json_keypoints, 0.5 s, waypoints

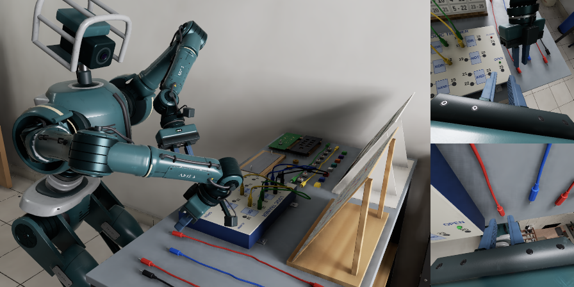R 407 -187 46, -59 10 -80, -17 -99 -1, 22. L 381 -77 146, 48 -44 -76, -69 -73 -1, 22. Base. Camera 742 -1000 600, -27 89 -36, 96 30 0
{"right": {"points": [477.6, -200.0, 141.9, 410.4, -166.5, 45.9, 403.3, -208.4, 45.7]}, "left": {"points": [323.6, -24.5, 237.3, 366.3, -92.9, 145.9, 395.5, -62.0, 146.3]}, "base": [0.0, 0.0, 0.000]}

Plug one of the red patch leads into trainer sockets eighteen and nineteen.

{"right": {"points": [477.6, -194.3, 100.8, 398.3, -163.3, 13.7, 393.4, -205.5, 13.5]}, "base": [0.1, 0.0, 0.000]}
